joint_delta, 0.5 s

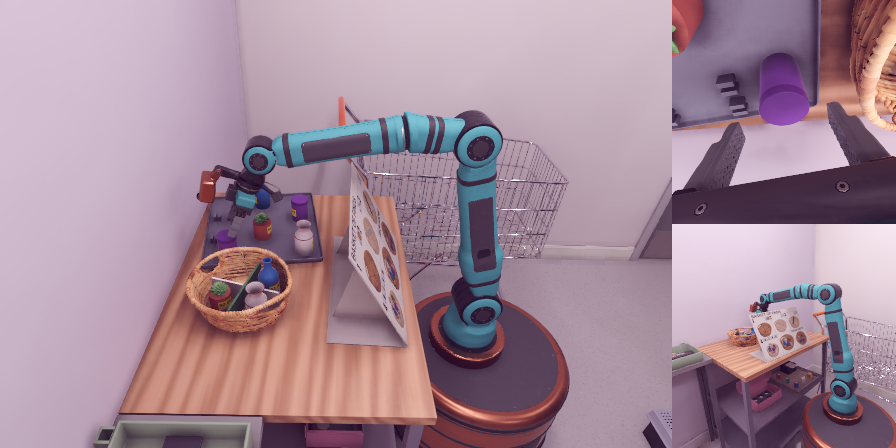R joints -29 8 91 4 56 -10, 730 384 967, 32 25 -91, -61 79 0, 78. Base. Camera 49 1181 1692, 34 -74 -58, -90 -43 3

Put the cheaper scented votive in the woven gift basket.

R497525516498460498491 B500500500
